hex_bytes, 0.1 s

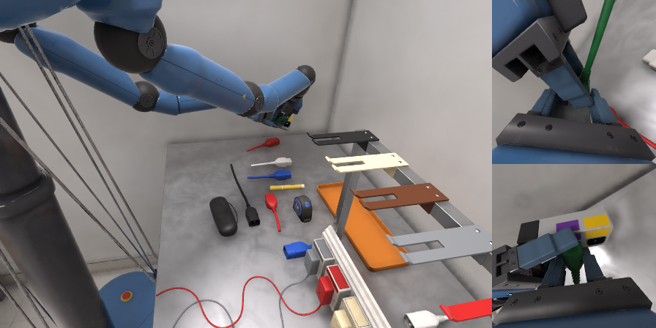R 139 499 1079, -31 89 33, 94 34 -4, 34. L 137 501 1097, 85 48 22, -32 79 -52, 59. Base. Camera 1441, 1 56 83, 100 -1 0

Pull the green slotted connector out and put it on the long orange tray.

7F57FD7ED800800800FC580080080080080080079B800800800
